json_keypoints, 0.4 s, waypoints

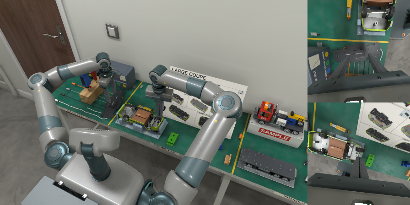R 525 -6 942, -1 0 -100, 17 -99 0, 1. L 577 345 883, 0 0 -100, -98 -19 0, 74. Base. Camera -214 -372 1880, 61 33 -72, 44 -90 -4
{"right": {"points": [526.0, -5.0, 1062.3, 523.5, 5.0, 942.3, 527.1, -16.1, 942.4]}, "left": {"points": [576.6, 345.3, 1003.0, 530.7, 336.2, 882.9, 622.9, 354.1, 883.1]}, "base": [0.0, 0.0, 0.000]}

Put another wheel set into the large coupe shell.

{"right": {"points": [522.5, 44.8, 1027.6, 522.4, 55.0, 907.6, 522.4, 34.6, 907.6]}, "left": {"points": [576.5, 345.2, 1003.0, 530.6, 336.2, 883.0, 622.8, 354.1, 883.1]}}
